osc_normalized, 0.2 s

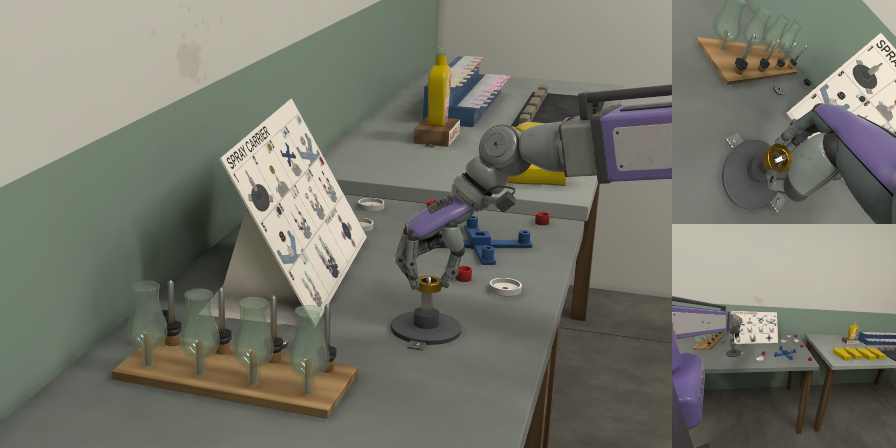R 570 -269 86, 0 0 -100, 100 1 0, 31, tips 15 23 122, 24 68 123, 5 68 123, -8 29 64, -17 31 57. Base. Camera 802 1278 720, -5 -94 -33, -100 5 2

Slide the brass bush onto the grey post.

[0.003, 0.000, -0.023, 0.000, 0.000, 0.000, 0.66, 0.000, 0.000, 0.000, 0.000, 0.000, 0.000, 0.000, 0.000, 0.000, 0.000, 0.000, 0.000, 0.000, 0.000, 0.000, 0.000, 0.000, 0.000]
